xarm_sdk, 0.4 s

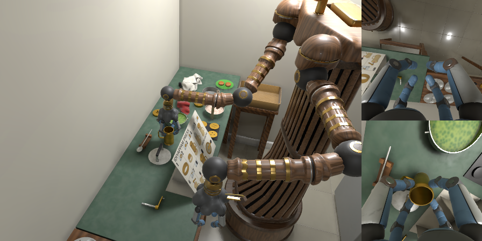R 726 19 106, 0 0 -100, -87 49 0, 62, tips 0 -39 179, 38 0 179, 0 43 179, -44 0 179. L 499 720 304, 0 0 -100, -64 77 0, 40, tips 0 30 179, 29 0 179, 0 -30 179, -29 0 179. Base. Camera 575 1267 1246, 5 -76 -65, -100 -7 1
right.set_servo_cartesian([726.1, 18.5, 105.6, -180.0, -0.2, -119.3])
right.set_gripper_position(272)
right.move_thumb(0.0, -39.1, 178.6)
right.move_index(37.9, 0.1, 178.5)
right.move_middle(0.0, 43.0, 178.6)
right.move_ring(-43.9, -0.3, 178.7)
left.set_servo_cartesian([498.6, 720.3, 303.8, 179.9, 0.1, -140.0])
left.set_gripper_position(174)
left.move_thumb(0.0, 29.9, 179.4)
left.move_index(29.4, 0.0, 179.0)
left.move_middle(0.0, -29.7, 178.9)
left.move_ring(-29.2, 0.0, 179.0)
base.move(0.0, 0.0, 0.0)

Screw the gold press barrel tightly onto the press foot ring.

right.set_servo_cartesian([726.1, 19.6, 106.0, -180.0, -0.1, -119.3])
right.set_gripper_position(191)
right.move_thumb(0.0, -20.0, 169.9)
right.move_index(7.9, 0.1, 164.5)
right.move_middle(0.0, 13.0, 165.6)
right.move_ring(-13.6, 0.1, 165.2)
left.set_servo_cartesian([498.5, 720.3, 303.8, 180.0, 0.1, -140.0])
left.set_gripper_position(173)
left.move_index(29.8, 0.0, 179.1)
left.move_middle(0.0, -29.4, 179.1)
left.move_ring(-29.5, 0.0, 179.1)
base.move(0.0, 0.1, 0.0)
